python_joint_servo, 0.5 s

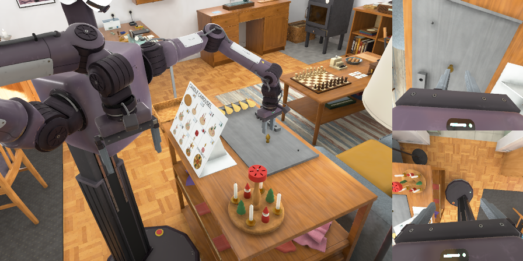R joints 164 47 -116 138 -75 54 -154, 292 -163 1242, 0 0 -100, -50 -87 0, 110. L joints 95 73 -126 75 -59 9 -117, 422 551 886, -1 0 -100, -50 -87 0, 36. Torso joints 814. Base. Camera 690 -515 1651, -43 70 -57, 88 47 -9
right.servo_j([2.855, 0.817, -2.029, 2.406, -1.313, 0.947, -2.681])
right.gripper.move(0.110)
left.servo_j([1.653, 1.280, -2.206, 1.301, -1.038, 0.165, -2.037])
left.gripper.move(0.036)
torso.move(0.814)
base.move(0.000, 0.000, 0.000)

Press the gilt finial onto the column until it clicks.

right.servo_j([2.855, 0.818, -2.030, 2.407, -1.314, 0.946, -2.682])
left.servo_j([1.549, 1.279, -2.139, 1.194, -1.009, 0.191, -2.122])
